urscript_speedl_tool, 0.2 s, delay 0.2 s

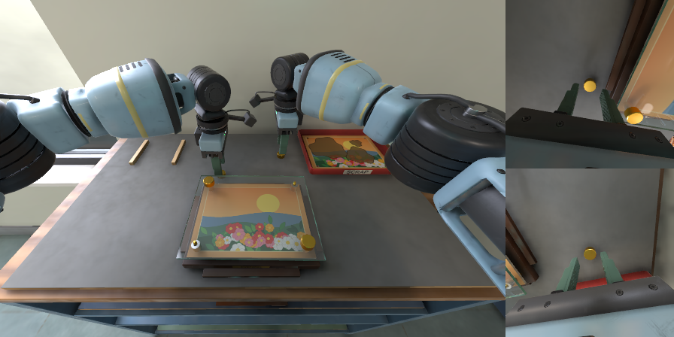R 90 338 454, 1 100 0, 1 0 100, 40. L -92 343 367, -2 100 0, -2 0 -100, 40. Base. Head 0 44. Camera 396, 0 70 72, 100 0 0

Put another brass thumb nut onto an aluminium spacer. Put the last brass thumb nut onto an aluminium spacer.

speedl(in_tool([0.000, 0.000, 0.000, 0.00, 0.00, 0.00]), a=5) # right
rq_move(162) # right
speedl(in_tool([0.001, 0.001, -0.002, 0.00, 0.00, 0.00]), a=5) # left
rq_move(162) # left
set_base([0.000, 0.000, 0.00])
set_head([0.00, 0.00])
